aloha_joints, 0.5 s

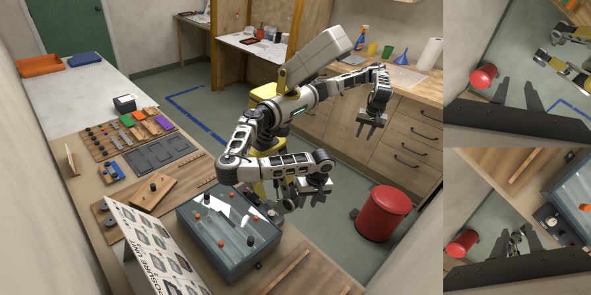R joints 92 61 -82 116 -85 98 87, 389 -252 158, 0 0 -100, -53 -85 0, 34. L joints 122 64 -104 129 -70 92 -5, 322 231 203, 0 -1 -100, -93 -37 0, 32. Torso joints 383. Base. Camera 643 -854 888, -60 48 -64, 62 79 1
[2.128, 1.118, -1.822, 2.251, -1.227, 1.614, -0.083, 0.30, 1.598, 1.071, -1.431, 2.027, -1.490, 1.713, 1.520, 0.31, 0.383, 0.000, 0.000, 0.000]

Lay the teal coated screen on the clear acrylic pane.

[2.130, 1.123, -1.821, 2.255, -1.226, 1.616, -0.083, 0.30, 1.599, 1.074, -1.430, 2.032, -1.488, 1.714, 1.522, 0.31, 0.383, 0.118, 0.000, 0.007]
